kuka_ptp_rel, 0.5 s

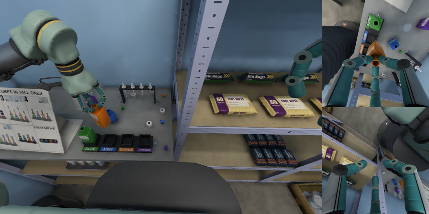R joints -29 130 89 124 -79 131 119, 229 -220 1315, 0 0 -100, -8 100 0, 45, tips 0 -31 147, 26 15 146, -26 15 146. L joints 90 54 -70 122 -131 136 70, 400 259 1093, 0 1 -100, 63 78 0, 16, tips 0 17 146, 14 -7 146, -14 -8 145. Torso joints 411. Base. Camera 102 3 1443, 65 2 -76, 4 -100 0

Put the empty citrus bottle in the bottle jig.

R: PTP_REL {A1 -0.01, A2 0.01, A3 0.08, A4 0.14, A5 0.13, A6 -0.13, A7 0.22}
R: GRIP(45.1)
L: PTP_REL {A1 -9.67, A2 -8.81, A3 -0.38, A4 5.49, A5 -7.73, A6 -1.59, A7 27.90}
L: GRIP(1.3)
L: SET_thumb({thumb_x 0.0, thumb_y -2.5, thumb_z -2.4})
L: SET_index({index_x -4.3, index_y 1.9, index_z -3.2})
L: SET_middle({middle_x 3.4, middle_y 3.0, middle_z -3.4})
